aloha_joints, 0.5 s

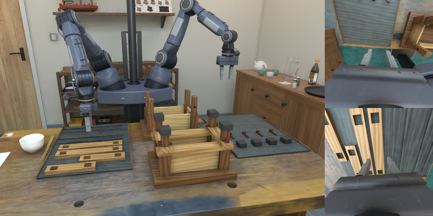R joints 7 44 2 98 -33 41 110, 489 -241 120, 0 0 -100, -100 0 0, 48. L joints 34 6 -12 102 -15 58 -39, 296 504 282, 0 0 -100, 0 -100 0, 40. Torso joints 567. Base. Camera 1521 -78 562, -93 16 -34, 17 98 0
[0.588, 0.097, -0.213, 1.783, -0.255, 1.020, -0.687, 0.36, 0.120, 0.765, 0.032, 1.703, -0.584, 0.720, 1.922, 0.44, 0.567, 0.000, 0.000, 0.000]

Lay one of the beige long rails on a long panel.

[0.588, 0.096, -0.213, 1.783, -0.255, 1.020, -0.688, 0.36, 0.126, 0.872, -0.009, 1.679, -0.608, 0.627, 1.939, 0.44, 0.567, 0.000, 0.000, 0.000]
